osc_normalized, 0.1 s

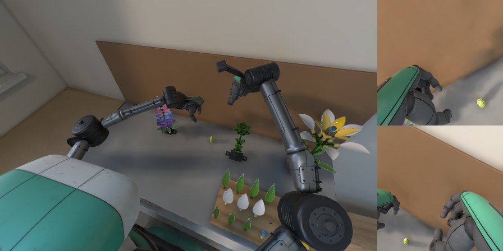R 654 -139 319, -4 31 -95, 99 14 1, 11, tips 17 28 106, 17 66 108, 6 43 74, -10 40 66, -21 39 59. L 651 3 176, -1 -18 -98, -100 -1 1, 23, tips 15 -21 124, 15 -74 125, 6 -43 73, -10 -40 66, -21 -39 59. Base. Camera 158 -228 761, 56 32 -76, 39 -91 -10

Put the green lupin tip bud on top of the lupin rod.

[0.000, 0.000, 0.000, 0.000, 0.000, 0.000, 0.75, 0.000, 0.000, 0.000, 0.000, 0.000, 0.000, 0.000, 0.000, 0.000, 0.000, 0.000, 0.000, 0.000, 0.000, 0.000, -0.009, -0.046, -0.053, 0.025, -0.003, -0.047, 0.61, 0.000, 0.000, 0.000, 0.000, 0.000, 0.000, -0.006, 0.000, -0.009, 0.000, 0.000, 0.000, 0.000, 0.006, -0.007, 0.000, 0.000, 0.000]
